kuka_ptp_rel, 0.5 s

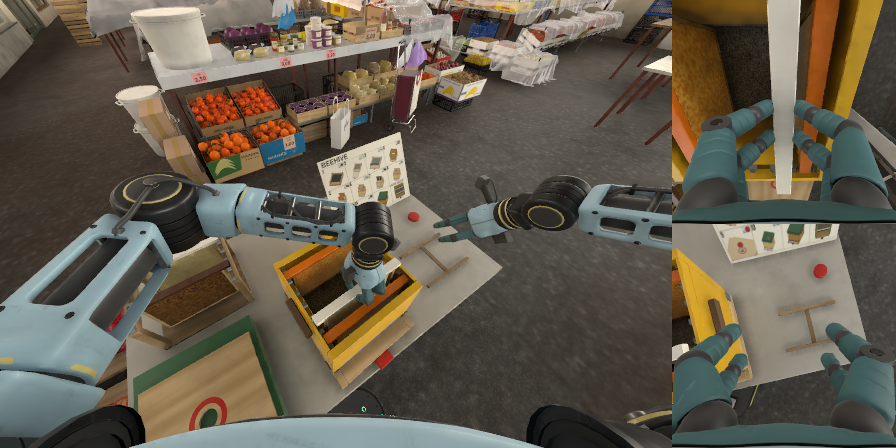R joints -25 114 8 121 85 -34 116, 491 -312 1078, 48 18 -86, 34 -94 0, 84, tips 19 -50 131, 19 50 131, -19 50 131, -19 -50 131. L joints 86 7 -99 99 84 -81 129, 357 -61 1014, -1 0 -100, -82 -58 1, 15, tips 19 15 129, 19 -16 130, -19 -15 130, -19 15 130. Torso joints 824. Base. Head 0 50. Camera 131 -2 1520, 64 0 -77, 0 -100 0

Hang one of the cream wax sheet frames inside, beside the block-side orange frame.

R: PTP_REL {A1 -0.28, A2 0.06, A3 0.07, A4 -0.04, A5 -0.20, A6 0.18, A7 0.17}
R: GRIP(84.6)
L: PTP_REL {A1 -1.75, A2 -0.76, A3 -2.51, A4 -1.69, A5 -1.87, A6 2.52, A7 -0.25}
L: GRIP(0.3)
SET_torso({t1 1.1})
